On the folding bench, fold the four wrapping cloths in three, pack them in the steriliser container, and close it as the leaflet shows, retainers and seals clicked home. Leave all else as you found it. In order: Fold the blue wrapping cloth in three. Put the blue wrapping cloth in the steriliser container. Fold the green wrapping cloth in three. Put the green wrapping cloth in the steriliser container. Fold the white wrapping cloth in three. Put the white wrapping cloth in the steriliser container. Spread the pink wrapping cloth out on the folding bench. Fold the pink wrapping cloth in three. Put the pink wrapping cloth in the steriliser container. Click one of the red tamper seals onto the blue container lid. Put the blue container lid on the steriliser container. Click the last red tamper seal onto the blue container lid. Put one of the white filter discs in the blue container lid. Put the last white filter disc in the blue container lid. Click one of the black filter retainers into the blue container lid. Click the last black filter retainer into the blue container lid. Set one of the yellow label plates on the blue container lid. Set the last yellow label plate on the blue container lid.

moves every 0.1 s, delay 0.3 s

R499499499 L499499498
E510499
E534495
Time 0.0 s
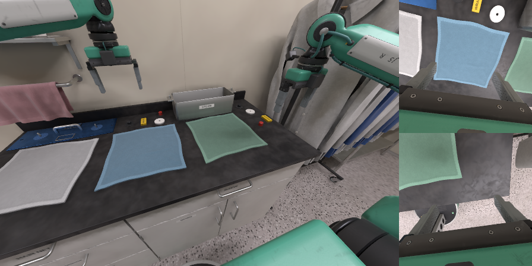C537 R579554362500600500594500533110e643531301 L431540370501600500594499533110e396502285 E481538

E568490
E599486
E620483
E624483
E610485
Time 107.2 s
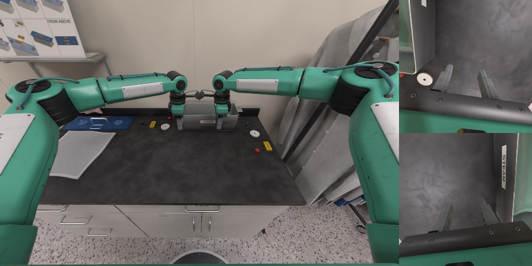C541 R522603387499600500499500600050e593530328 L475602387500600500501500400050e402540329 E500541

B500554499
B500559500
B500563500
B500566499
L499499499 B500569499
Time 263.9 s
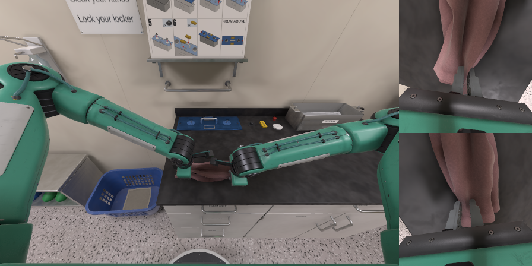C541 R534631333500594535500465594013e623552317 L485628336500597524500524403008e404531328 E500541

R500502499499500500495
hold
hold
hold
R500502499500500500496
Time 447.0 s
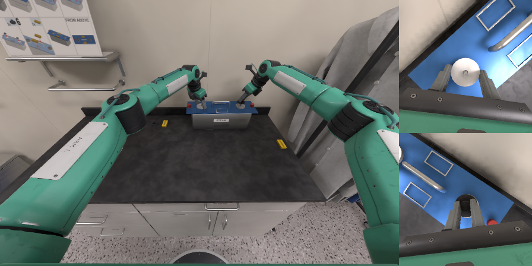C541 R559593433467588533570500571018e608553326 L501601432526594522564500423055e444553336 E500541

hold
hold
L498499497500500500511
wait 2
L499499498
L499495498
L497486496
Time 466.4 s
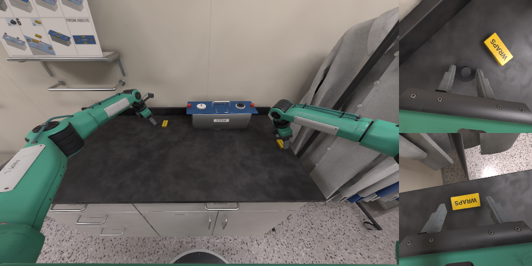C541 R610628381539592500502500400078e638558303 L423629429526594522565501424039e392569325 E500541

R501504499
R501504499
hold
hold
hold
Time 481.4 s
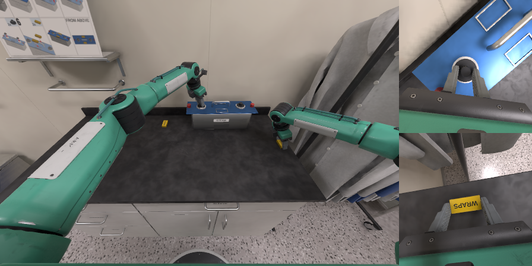C541 R610631381539592501502500400059e638560302 L501598431526594522565500424036e443553336 E500541

R499487499 L496480497
R499484498 L495476496
R499485498 L495478495
R499490499 L497487496
hold
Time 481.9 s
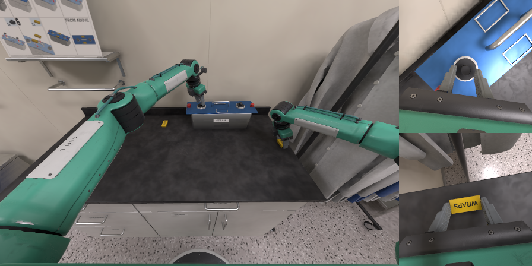C541 R610628380539592501502500400059e638558302 L500593431526594522565500424036e442550336 E500541

L499499498
hold
R499498499
hold
hold
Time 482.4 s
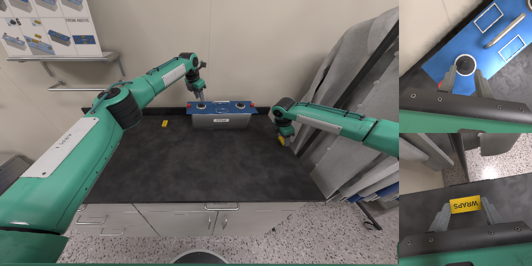C541 R610625381539592501502500400059e638558302 L499588430526594522565500424036e441549336 E500541

R498498499 L499499498
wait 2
R499498499
hold
R496493501500497500500 L493499497500502501506
R490483506500492500500 L481498496498506503500
R485474510500487500500 L471498496497509505507
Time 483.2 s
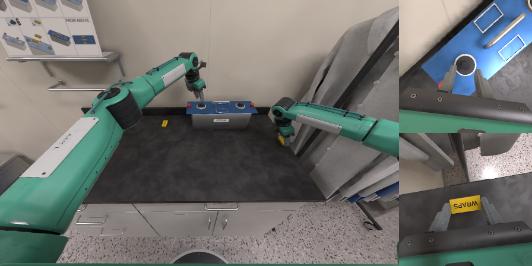C541 R610624381539592501502500400059e638558302 L499588430526594522565500424036e441548336 E500541

R483471511500485499500 L467498495496510506500
R483471510500485499500e493487507 L468498494496510506506
R484471511500486500500e492487508 L469498494496511506500
R484472511500486500500e492487507 L468498495496511506506
R483472511500486500500e492490507 L468498495497510506500
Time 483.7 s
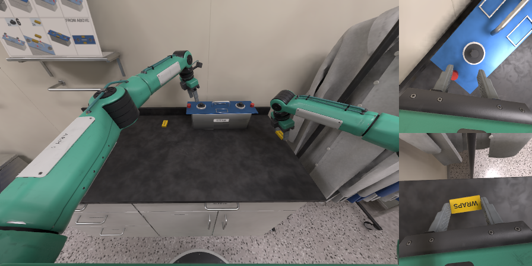C541 R604614385538592508522500402059e636553304 L488588429521597514554501416054e439547336 E500541

R481474513500486500500e490492509 L471501494497509506503
R477479517501485500500e487493512 L475504495497508507500
R473485519501485500500e483495516 L480508495498507507503
R473487520500485500500e481495517 L482508496499507508500
R471487521500484499500 L479509496499507508503
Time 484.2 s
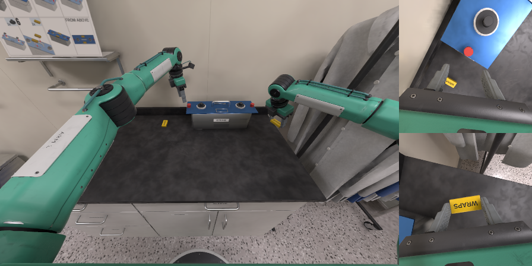C541 R595600392534592518547500412059e632547308 L472588428512599505537500407063e440546336 E500541

R471486520500484499500 L481509495498507508500
R472485520500485500500 L480509495498506508503
R473486520501485500500 L481509495498506507500
R472487520501485500500 L480509495498507507503
R472486520501485500500 L481509495499507508500
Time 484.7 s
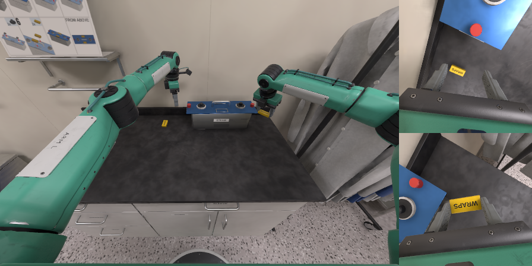C541 R580593404528592527570499429059e622544316 L463593427498600501524501403072e441548336 E500541

R472485520500484500500 L480508495499507508503
R472486520500484500500e475494514 L479508496498507508500
R471489521501485500500 L484509496499506507500
R471494522501486500500 L491512495500504506500
R469499523500486499500 L493515496500503505500
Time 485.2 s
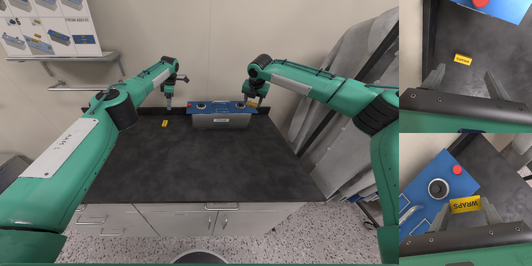C541 R565586415518592534588500452059e611542323 L452598426484599498511500401078e439550336 E500541

R469500524500486499500 L496516497500502504500
R469500525501486500500 L496515497500502504500
R470500524501486500500 L495514496500502505500
R469500523501486500500 L496514496500502505500
R469500523501486500500 L496514497500502504500
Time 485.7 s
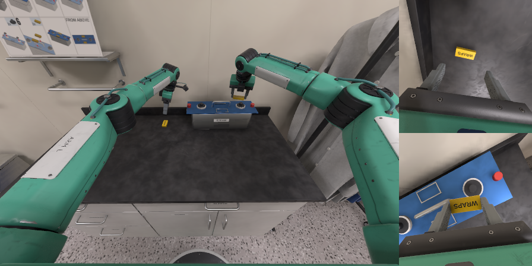C541 R549585428509592537597500477059e595543330 L448606426474596499504500400078e436554336 E500541

R473503520501489500500 L496514497500502503500
R481509513501494500500 L496513497e508507500
R488513508 L497512496e508507501
R490514507 L499511496e508507501
R492514504 L498510496
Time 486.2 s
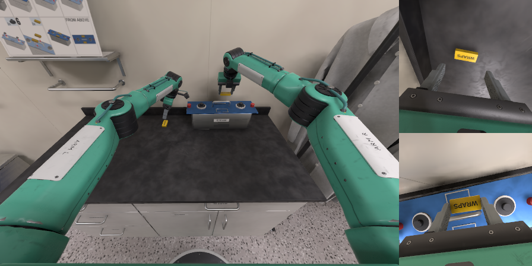C541 R534587441499592539600500501059e575546335 L446614426467594500500500400078e437558336 E500541

R496513501 L497506497
R500510499 L498504497
R501510498 L500503497
R501508497 L500502497
hold
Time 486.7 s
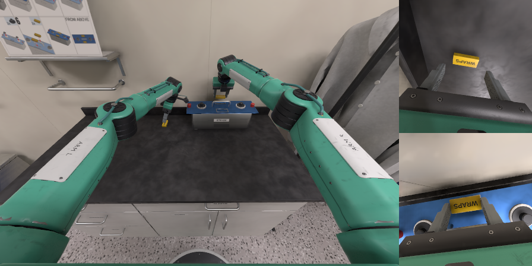C541 R530595444499592539600500501059e569550336 L445620426467594500501500400078e436560336 E500541

hold
hold
hold
hold
R501500497 L500499496
L501499496
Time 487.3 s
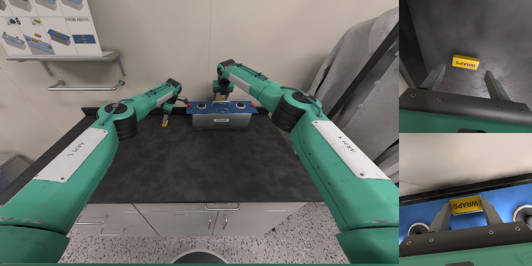C541 R530597444499592539600500501059e569552337 L445621426467594500501500400078e437561336 E500541

hold
hold
hold
R500499497e493498501
R500501496
R500501496500499500500
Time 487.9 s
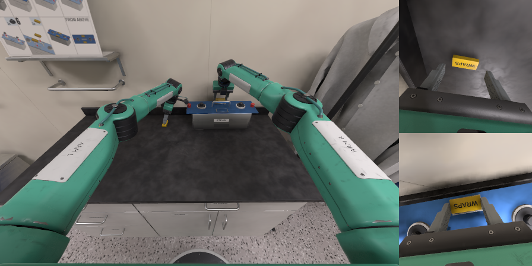C541 R530598444499592539600500501059e570552336 L445621426467594500501500400078e436561336 E500541

R501502497
R501502498
R500502498
R500502497
R500502497
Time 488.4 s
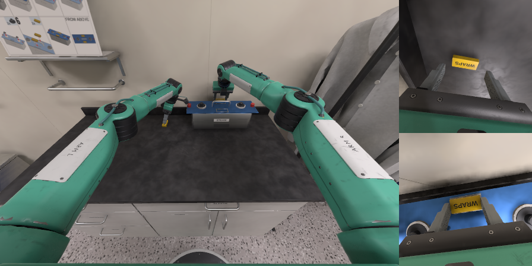C541 R530599443499592539600500502059e571551336 L445621426467594500501500400078e436560336 E500541

R501502498
R500501498
R500501498
R500501498
R500501498
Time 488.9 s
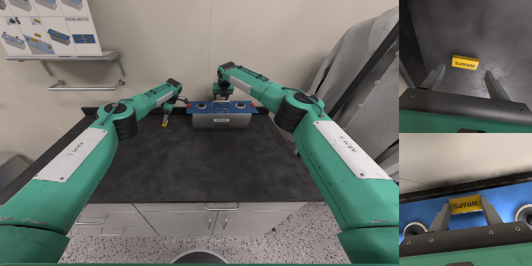C541 R530600443499592539600500502059e571552336 L445621426467594500501500400078e436560336 E500541

R500501498
R500499498
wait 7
R500499498500500500511
hold
hold
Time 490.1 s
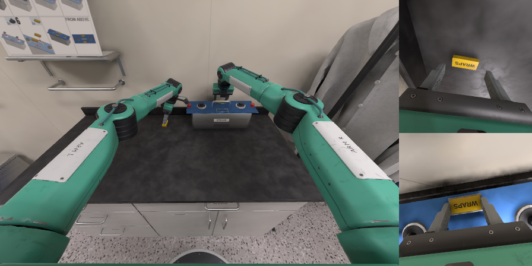C541 R530601443499592539600500502059e571552336 L445621426467594500501500400078e436560336 E500541

hold
hold
R500493498
R500486498
R500482497
R500482497
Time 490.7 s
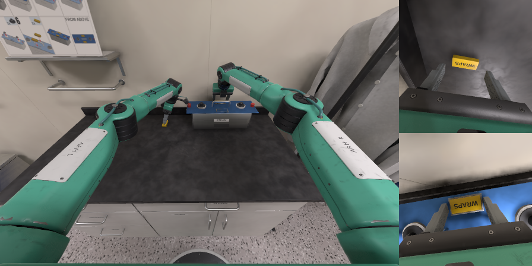C541 R530600443499592539600500502070e571552336 L445621426467594500501500400078e436560336 E500541

R501481496
R502479495
R503479494
R503479493500500500503
R507483487 L499500497
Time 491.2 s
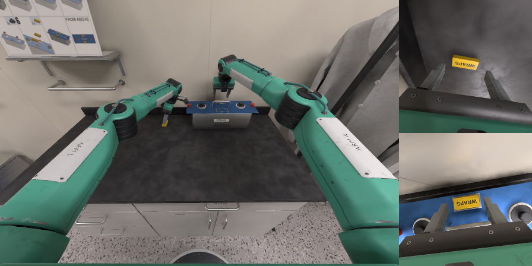C541 R530591442499592539600500502070e571547336 L445621426467594500501500400078e436560336 E500541

R512488479 L498501497
R517493474e537495493 L498502497
R518493474500500500504e535494491 L499502497
R517493474 L498503497
R517493474500500500503 L497503497500500501500
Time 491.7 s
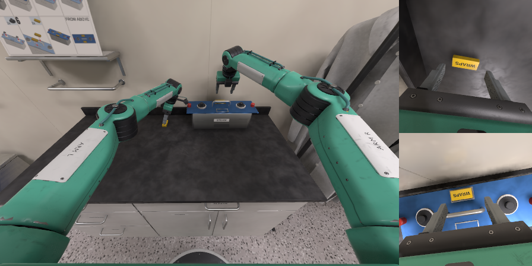C541 R535583435499592539600500502073e585543333 L445622426467594500501500400078e436561336 E500541

R517493474 L497503498
R517493474 L498502498
R518495472 L498502497
R518497469 L498502496
R519499467e530499483 L497503496
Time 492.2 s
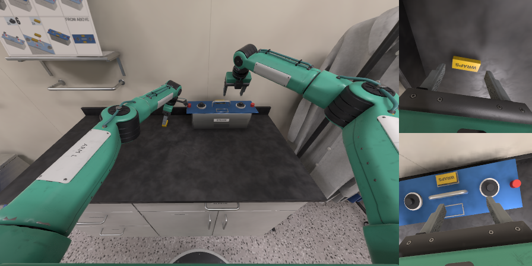C541 R545580421499592540600500502080e603541327 L444624426466594499501500400078e438563336 E500541

R520499466499500500500 L497503497
R520499466 L497503497
R520500467 L498503497
R519499467 L498502497
R520499466 L498503496
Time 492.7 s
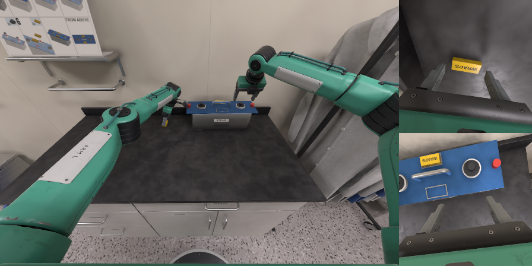C541 R556580405499592539600500502080e621541316 L443626427466594499501500400078e438564337 E500541

R520499467e524501477 L497503496
R519499467e523501476 L497503496
R513499476e515502484
L498500497
hold
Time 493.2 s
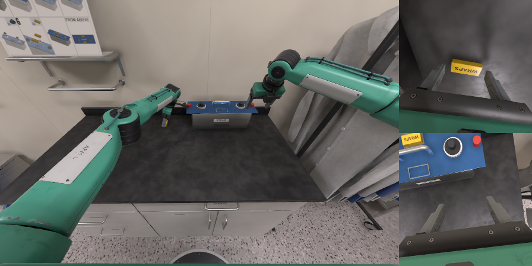C541 R567579387499592539600500502080e636542303 L442628427466594499501500400078e438565337 E500541

hold
hold
hold
L499497496
R499498499
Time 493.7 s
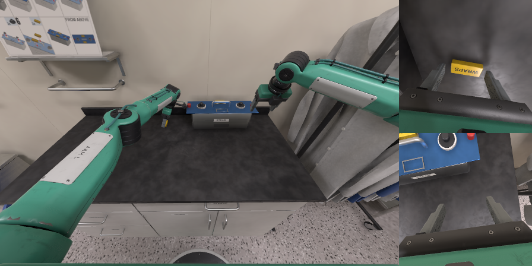C541 R568580385499592539600500502080e637543301 L442628427466594499501500400078e438565336 E500541

hold
hold
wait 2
L498500496
L498502496
L498502497
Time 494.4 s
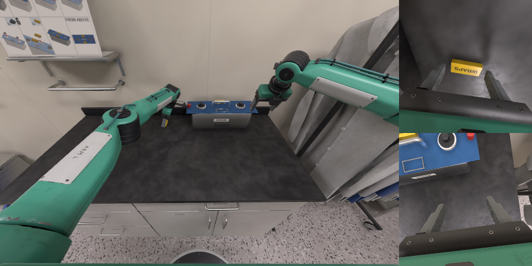C541 R568579385499592539600500502080e637543301 L442628427466594500501500400078e437565337 E500541

L499501497
hold
L499499497
hold
hold
hold
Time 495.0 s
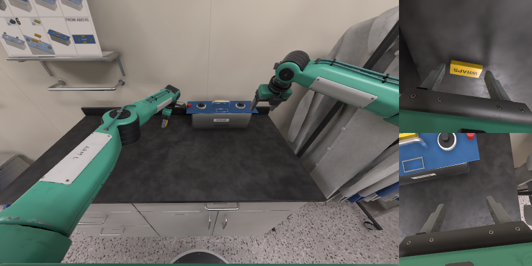C541 R568579385499592539600500502080e637543301 L441629426466594499501500400078e437566336 E500541

hold
L499499497
hold
L499500497
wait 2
L499498497501500500497
